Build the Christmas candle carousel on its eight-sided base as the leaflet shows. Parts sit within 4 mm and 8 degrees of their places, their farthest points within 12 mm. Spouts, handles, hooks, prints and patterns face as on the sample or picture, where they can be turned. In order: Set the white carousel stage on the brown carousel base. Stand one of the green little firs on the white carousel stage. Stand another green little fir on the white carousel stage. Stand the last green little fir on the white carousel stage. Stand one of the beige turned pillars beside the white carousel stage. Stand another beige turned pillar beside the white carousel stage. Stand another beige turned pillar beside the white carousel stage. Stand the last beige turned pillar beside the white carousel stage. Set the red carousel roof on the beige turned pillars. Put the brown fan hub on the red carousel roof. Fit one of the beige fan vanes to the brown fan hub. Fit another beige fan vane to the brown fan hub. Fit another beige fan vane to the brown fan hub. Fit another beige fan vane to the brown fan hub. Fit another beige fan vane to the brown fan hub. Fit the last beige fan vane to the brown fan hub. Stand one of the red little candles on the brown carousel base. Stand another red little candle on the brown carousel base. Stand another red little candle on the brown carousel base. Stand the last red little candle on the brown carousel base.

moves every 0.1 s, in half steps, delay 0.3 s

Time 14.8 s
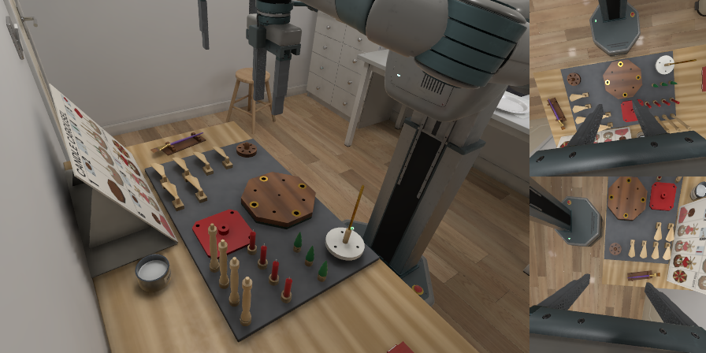C538 R478575490501600500412500453128e495535569 L507586418500600500552500415052e568530360

L619524402501498498500
L619526400
L619528400e624528413
L616530403e627528421
L606534414e618528435
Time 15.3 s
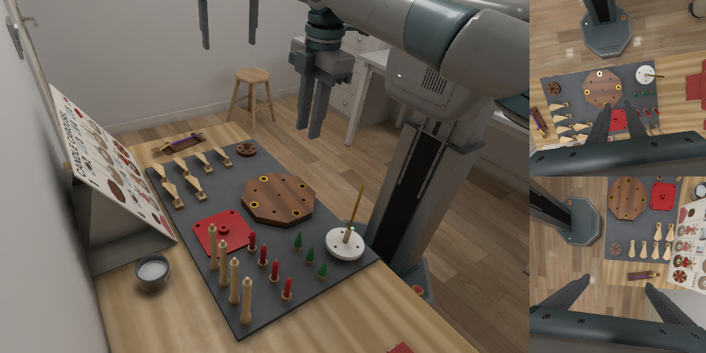C538 R478575490500600500412500453128e495535569 L529591399499600500552500415030e588535339

L589538427e602528450
L561540452e569530467
L535538473
L517526488
L506514496
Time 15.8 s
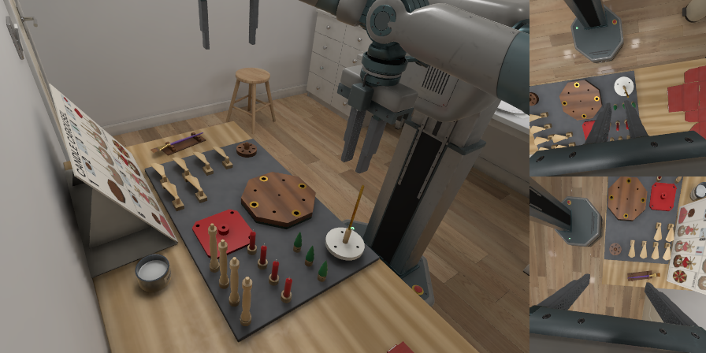C538 R478575490500600500412500453128e495535569 L548596382499600500553501415030e612540324

hold
hold
hold
hold
hold
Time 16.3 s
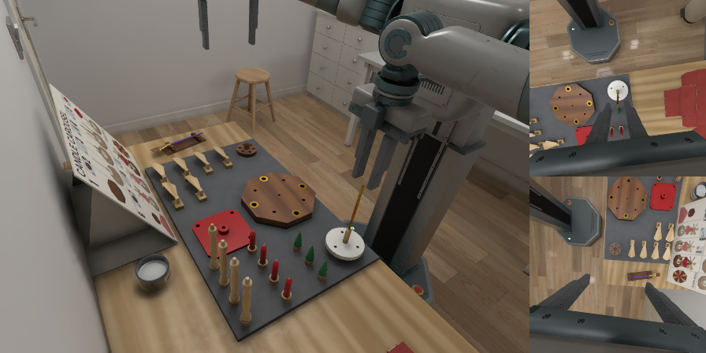C538 R478575490500600500412500453128e495535569 L554602377500600500553500415030e617544321

hold
hold
L504498500
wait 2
L504510500499500502500
L504524500
L504538500
L503548499
L502552501
L502552501
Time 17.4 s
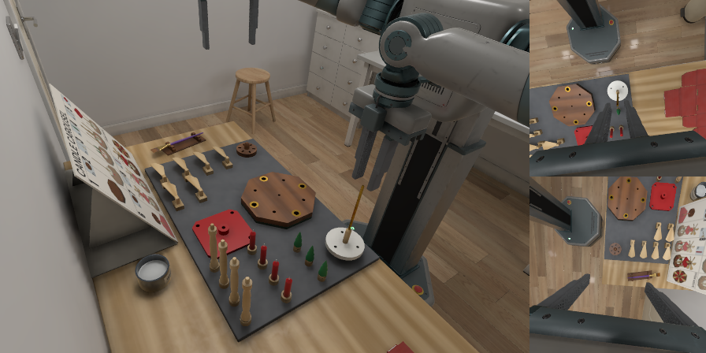C538 R478575490500600500412500453128e495535569 L554603377500600500553500415030e617545321

L504548502
L504540502
L504528502
hold
hold
